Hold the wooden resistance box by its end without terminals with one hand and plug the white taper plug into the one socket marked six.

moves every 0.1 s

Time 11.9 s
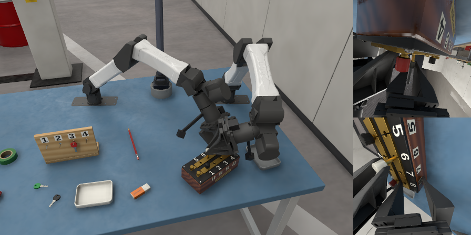C539 R538668412548580464447559561050 L525661403409541505496503400014

L504517501
hold
L504517501
hold
hold
L505513498
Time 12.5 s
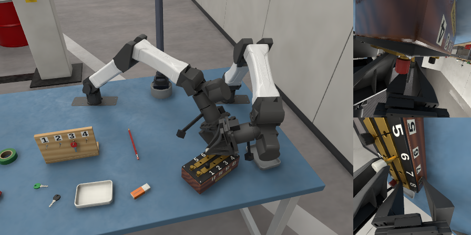C539 R538668412548580464447559561050 L524661403408539504496503400014

L503510497502501495500
L506509495501501495500
L507508495
L504504496499501498500
L502500497498500499500
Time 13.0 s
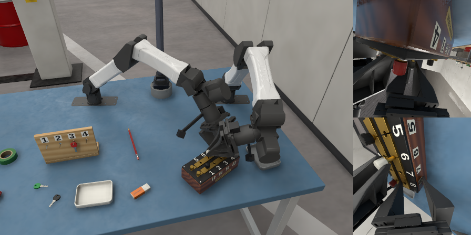C539 R538668412548580464447559561050 L525662403409540506496506400014

L498498500497501499500
L495499504
L499503502
L503509499499500498500
L503511499
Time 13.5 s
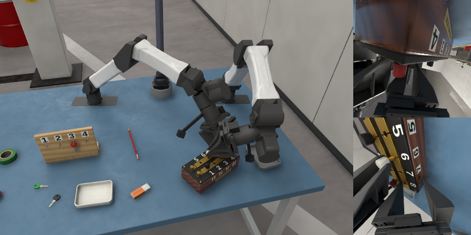C539 R538668412548580464447559561050 L525663403409541505496503400014

L502512502501501498500
L501511502
hold
hold
L508521504502501494500
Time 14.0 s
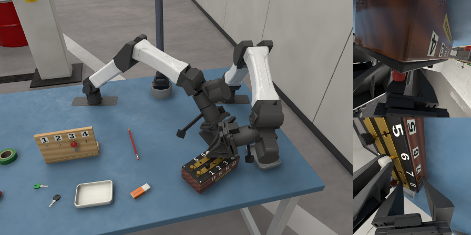C539 R538668412548580464447559561050 L525664403409541505496503400014

L512534508504502489500
L519552515507504482500
L530571521510505475500
L541591528513508467500
L549607535516510460500
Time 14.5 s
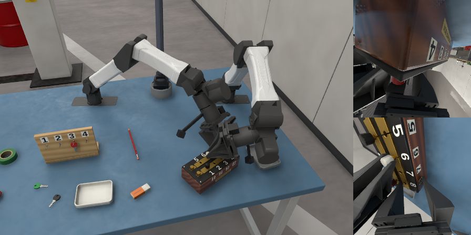C539 R538668412548580464447559561049 L525666403410542505495503400014

L553610536517510458500
L550605534516510460500
L539583525513507469500
L526561516509505478500
L513539511506503487500
L504517504503501496500
L499498500501500502500
L495484497499499506500
L493482496498499507500
hold
L493483497
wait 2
L496491498500500504500
L498497500501500501510
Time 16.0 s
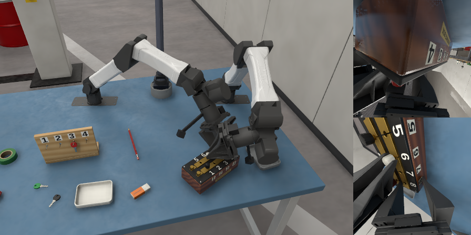C539 R538668412548580464447559561049 L525665403409541505496503400014

L498497500501500500508
R488527507
R490524506505500507500
R491520504504500506500 L500497500500500501500
R493516503503500504500 L502492500
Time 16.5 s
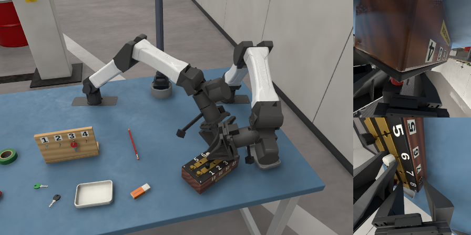C539 R538668413548580464447559561049 L525665403409541505496503400022

R495513502503500503513 L504485500500500501500
R497510500502500502500 L509480498500498500500
R499506500501500501500 L515478497499496498500
R500503500500500500500 L519479496499493496500
R500501500 L521480496499492494506
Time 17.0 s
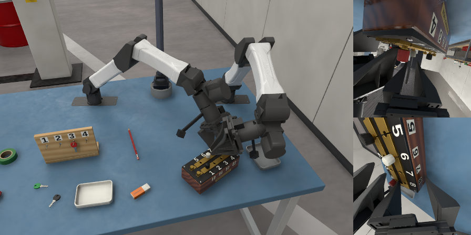C539 R538668412548580464447559561062 L529658402410543502500504400022

R496496502 L523481496499491494500
R493488508500500501500 L525483496499491494511
R485479512 L525485497500491495500
R480471517499500499500 L523488498500492495507
R475470521 L519491498500494496500
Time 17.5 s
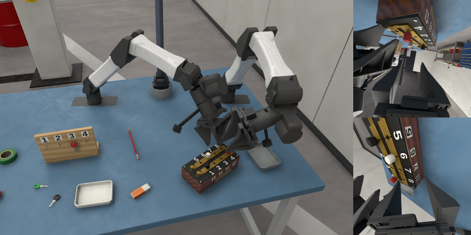C539 R534663416547581464447558561062 L539652401414550490513503401045

R472474523 L514493498500496497500
R472480521 L509495498
R474487518
R482493512
hold
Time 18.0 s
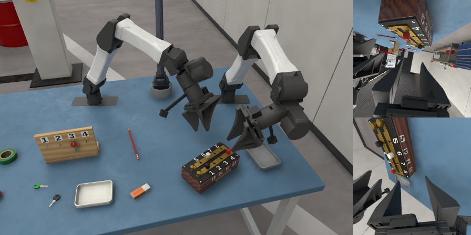C539 R523655424548580464447559561062 L542651400415551488516503401045

L502497500
hold
hold
hold
hold
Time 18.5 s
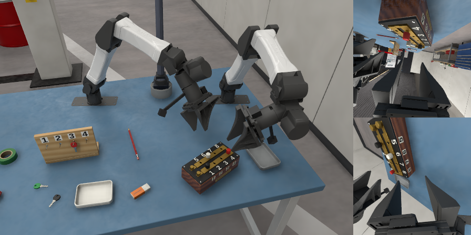C539 R523655424548580465447559561062 L542651400415551488516503401045

hold
hold
hold
hold
hold
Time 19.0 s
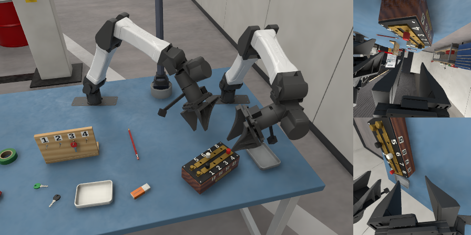C539 R523655424548580465447559561062 L542651400415551488516503401045

done
